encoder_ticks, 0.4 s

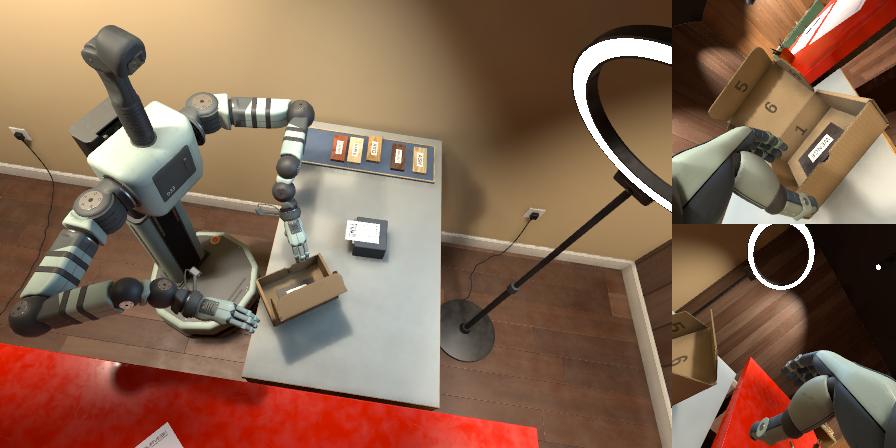R joints 97 77 100 124 39 25 -69, 552 -250 1160, 56 15 -81, 78 21 58, 66, tips 12 0 105, 17 79 105, 4 78 105, -10 79 102. L joints 88 40 94 114 55 26 -61, 507 47 993, 11 -9 -99, -80 59 -14, 64, tips 13 -1 105, 18 -77 105, 3 -78 105, -10 -79 102. Torso joints 772. Base. Camera 839 -440 2179, -20 47 -86, 86 50 7
3156,2922,3187,3457,2487,2336,1265,66,12,0,105,17,79,105,4,78,105,-10,79,102,3052,2500,3118,3347,2669,2342,1352,64,13,-1,105,18,-77,105,3,-78,105,-10,-79,102,772,0,0,2048

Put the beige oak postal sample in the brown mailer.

3153,2922,3185,3457,2483,2337,1262,66,12,0,105,17,79,105,4,78,105,-10,78,102,3035,2697,3135,3419,2673,2333,1349,66,13,0,105,18,-78,105,3,-78,105,-10,-79,102,773,0,0,2048
